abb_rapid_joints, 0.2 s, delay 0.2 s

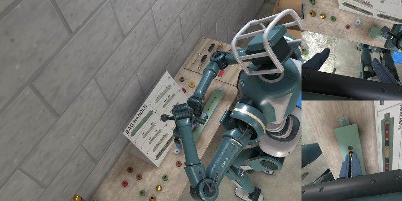R joints 67 -12 -90 85 -113 92 5, 315 154 47, 0 0 -100, 100 1 0, 4. L joints 118 91 -84 136 -65 113 -130, 250 344 293, 0 0 -100, 0 -100 0, 110. Torso joints 360. Base. Camera -143 828 1493, 44 -39 -81, -83 -53 -19
T_ROB_R: MoveAbsJ [66.8,-11.6,-89.8,84.7,-113.2,92.4,5.2], vmax, fine, tool0;
T_ROB_R: g_MoveTo 4.5;
T_ROB_L: MoveAbsJ [117.9,91.4,-84.2,135.9,-64.8,113.3,-130.3], vmax, fine, tool0;
T_ROB_L: g_MoveTo 110.0;
Set_torso [360.1];
Set_base [0.0,0.0,0.0];

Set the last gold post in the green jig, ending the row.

T_ROB_R: MoveAbsJ [66.4,-12.1,-90.3,83.7,-113.6,91.7,4.9], vmax, fine, tool0;
T_ROB_R: g_MoveTo 0.3;
T_ROB_L: MoveAbsJ [117.9,91.5,-84.2,135.9,-64.9,113.3,-130.3], vmax, fine, tool0;
Set_base [-0.1,0.0,0.0];
